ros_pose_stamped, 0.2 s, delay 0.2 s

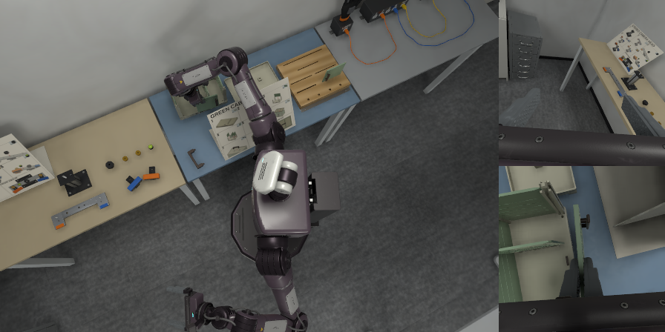R 367 -525 973, -32 -10 -94, -30 95 0, 5. L 427 371 1179, 90 -13 -42, 2 -94 33, 110. Base. Camera 173 215 2406, -2 -27 -96, -100 1 2
right_pose: {position: {x: 0.3669, y: -0.5254, z: 0.9734}, orientation: {x: 0.151, y: -0.974, z: 0.027, w: 0.168}}
right_gripper: {position: 0.0052}
left_pose: {position: {x: 0.4271, y: 0.3713, z: 1.1789}, orientation: {x: 0.836, y: 0.096, z: 0.523, w: 0.136}}
left_gripper: {position: 0.1100}
base: {forward: 0.0000, left: 0.0000, turn_left: 0.000}

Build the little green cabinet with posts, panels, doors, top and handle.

right_pose: {position: {x: 0.4299, y: -0.4955, z: 0.9708}, orientation: {x: 0.144, y: -0.975, z: 0.024, w: 0.167}}
right_gripper: {position: 0.0003}
left_pose: {position: {x: 0.4272, y: 0.3720, z: 1.1789}, orientation: {x: 0.836, y: 0.095, z: 0.523, w: 0.136}}
base: {forward: 0.0000, left: 0.0000, turn_left: 0.001}
